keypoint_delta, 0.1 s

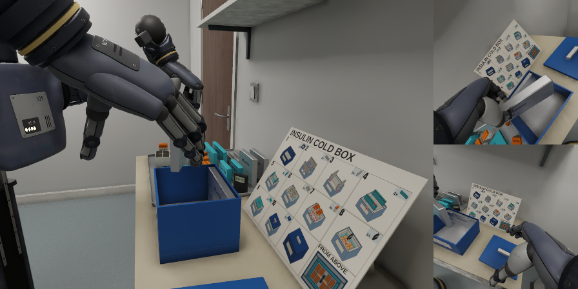R -87 91 302, -10 91 39, 97 0 25, 96, tips 15 -12 123, 21 106 124, 4 106 125, -13 107 122, -28 104 102. L -82 118 684, -10 99 1, -99 -10 9, 7, tips 16 -32 124, 15 -61 125, 7 -45 63, -10 -43 56, -22 -42 51. Base. Camera 435, 0 27 96, 100 -2 0

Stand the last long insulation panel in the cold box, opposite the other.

R500500500t500500500i500500500 L490522473507501498494499498t501486496i502513496m500501501r500500500l500500500 B500500500
